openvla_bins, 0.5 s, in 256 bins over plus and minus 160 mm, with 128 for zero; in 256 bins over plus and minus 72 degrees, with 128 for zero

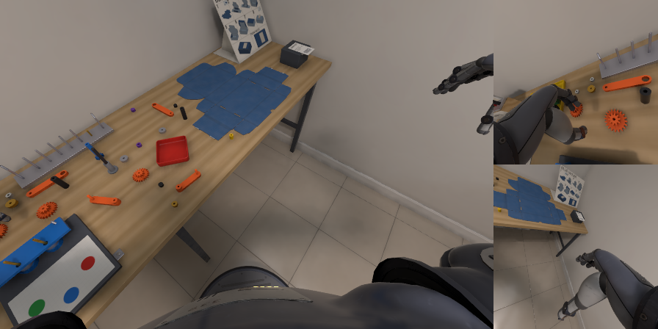R 429 -115 401, 0 56 83, -14 -82 55, 96, tips 15 -12 123, 21 106 124, 4 106 125, -13 107 122, -28 104 102. L -651 132 518, 0 56 83, 97 20 -14, 40, tips 15 -19 125, 24 -75 125, 7 -74 125, -10 -40 65, -21 -39 59. Base. Camera 1396, 0 -56 -83

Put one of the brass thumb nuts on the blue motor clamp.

128 128 128 128 128 128 255 128 128 128 128 128 128 128 128 128 128 128 128 128 128 128 66 99 175 128 109 99 111 128 132 129 129 126 128 128 124 129 128 128 130 128 128 130 128 128 128
